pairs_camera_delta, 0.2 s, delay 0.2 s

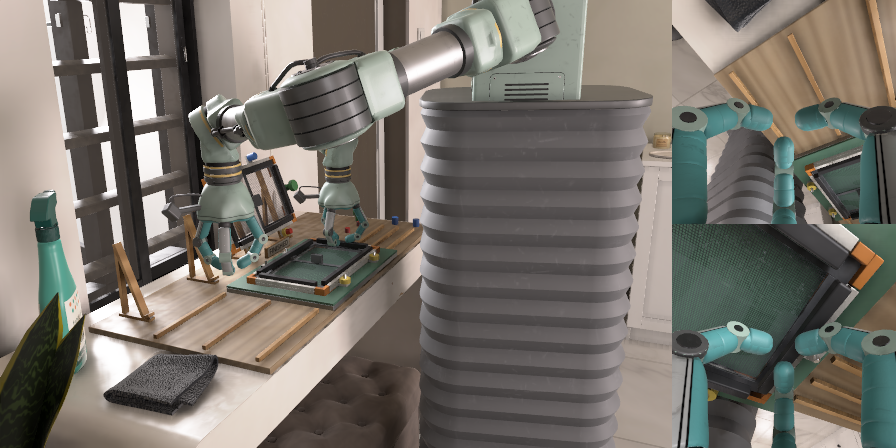R 10 44 1473, 3 96 28, 45 -27 85, 22, tips 0 -19 133, 16 9 132, -17 10 132. L -173 76 1038, 3 96 28, -90 -10 43, 22, tips 0 19 133, 16 -10 133, -17 -10 133. Base. Camera 504, -3 -96 -28

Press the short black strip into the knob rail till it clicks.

R: position x=+2 y=+13 z=+4 rotation rx=+0.0 ry=+0.0 rz=-0.1 grip=+1 thumb thumb_x=+0 thumb_y=+0 thumb_z=+0 index index_x=+0 index_y=+0 index_z=+2 middle middle_x=+0 middle_y=+0 middle_z=+2 | L: position x=+0 y=+0 z=+0 thumb thumb_x=+0 thumb_y=+0 thumb_z=+0 index index_x=+0 index_y=+0 index_z=+0 middle middle_x=+0 middle_y=+0 middle_z=+0 | base forward=+0 left=+0 turn_left=+0.0
